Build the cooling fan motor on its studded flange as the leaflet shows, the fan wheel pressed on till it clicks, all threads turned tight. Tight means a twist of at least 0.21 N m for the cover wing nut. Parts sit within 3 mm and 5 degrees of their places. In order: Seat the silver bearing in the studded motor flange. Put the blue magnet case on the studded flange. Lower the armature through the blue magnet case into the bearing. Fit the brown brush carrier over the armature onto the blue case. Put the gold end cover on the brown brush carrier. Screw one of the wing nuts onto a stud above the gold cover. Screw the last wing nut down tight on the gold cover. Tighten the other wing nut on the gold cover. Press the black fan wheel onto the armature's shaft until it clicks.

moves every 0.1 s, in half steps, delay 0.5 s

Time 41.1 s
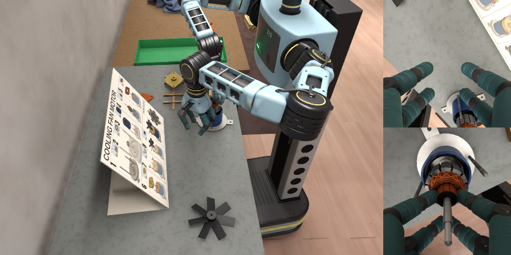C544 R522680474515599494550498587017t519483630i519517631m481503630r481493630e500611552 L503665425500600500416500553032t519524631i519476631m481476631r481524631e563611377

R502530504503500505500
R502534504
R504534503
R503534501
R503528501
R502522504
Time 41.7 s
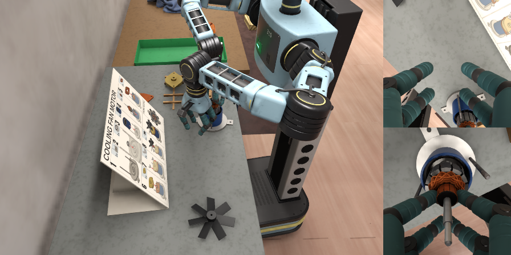C544 R522683474513599495550498587017t519483630i519517631m481503630r481493630e500612550 L503665425500600500416500553032t519524631i519476631m481476631r481524631e563611377

R502510504
R502500504
hold
hold
R501500502499500498500t500510496i500483493m500485491r500515492
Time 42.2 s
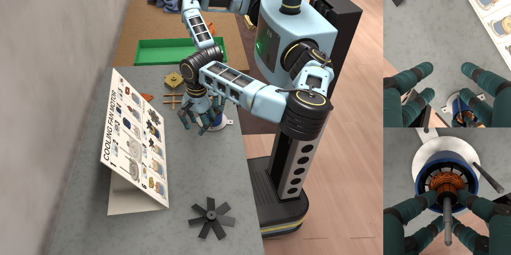C544 R522691474512599495550498587017t519483630i519517631m481503630r481493630e499615549 L503665425500600500416500553032t519524631i519476631m481476631r481524631e563611377

Rt500499500i500499500m500501500r500501500e501498497
Rt500498500i500502500m500502500r500498500
Rt500496500i500504500m500504500r500496500
Rt500490500i500510500m500515500r500484500
Rt500489500i500512499m500519500r500484500
Rt500494501i500507500r500486500
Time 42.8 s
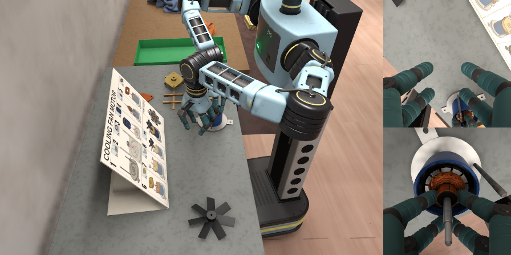C544 R522691474513599495550498587019t519483630i519517631m481504630r481493630e499615549 L503665425500600500416500553032t519524631i519476631m481476631r481524631e563611377

Rt500500501i500501500m500510500
R502484504m500505500
R502460504
R502434504
R503418501
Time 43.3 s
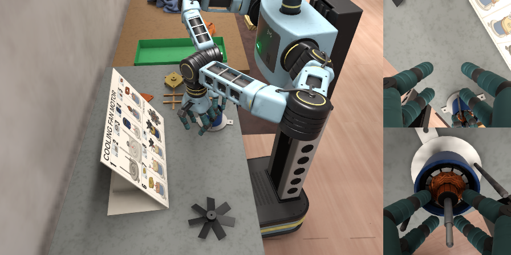C544 R522691474513599495550498587041t519471630i519528631m481521631r481478631e499615549 L503665425500600500416500553032t519524631i519476631m481476631r481524631e563611377

R494412505501496502500t500488500i500511500m500513500r500487500
R478414515501492502500t500476500i500523500m500524500r500475500
R446432531501486502500m500523500
R411462550501478502500i500516500r500484500
R382488564502470504500
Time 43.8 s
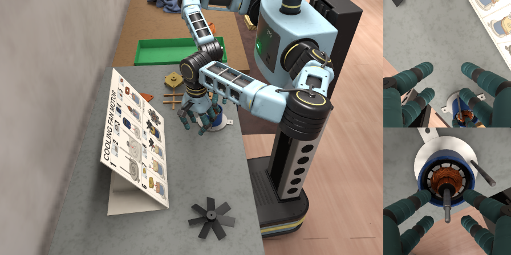C544 R522682474513599495550498587036t519474631i519527631m481526631r481475631e500611551 L503665425500600500416500553032t519524631i519476631m481476631r481524631e563611377

R368502572503466505500
R363506575502464508500
R363508575502464508500
R361508576502464508500
R361508576502462508500e502514528
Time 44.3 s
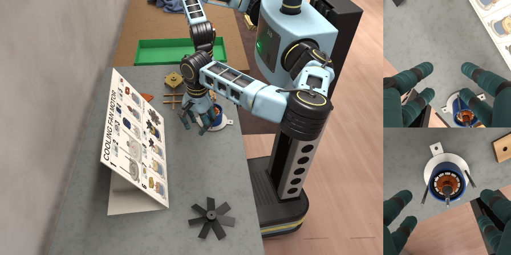C544 R509670481512599496540499592082t518450631i519549631m481549631r481451631e500608559 L503665425500600500416500553032t519524631i519476631m481476631r481524631e563611377

R361512576502462508500e502512517
R364518577502462508500e499514507
R371538569500464509500
R385568560500464509500
R396596548500464509500
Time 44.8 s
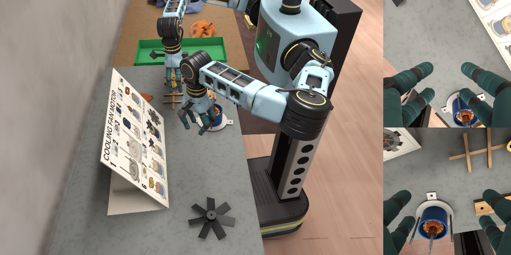C544 R480671496508600499514499599084t518450631i519550631m481550631r481450631e501612569 L503665425500600500416500553032t519524631i519476631m481476631r481524631e563611377

R406612539500464509500
R417606531497468508500
R434588525499474507500
R457560516499482507500
R478534510
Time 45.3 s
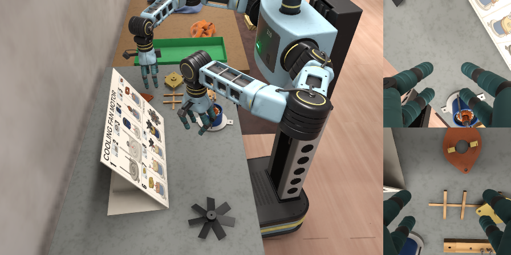C544 R454681510505600501488500599084t518450631i519550631m481550631r481450631e500618569 L503665425500600500416500553032t519524631i519476631m481476631r481524631e563611377

R493514503
hold
hold
hold
hold
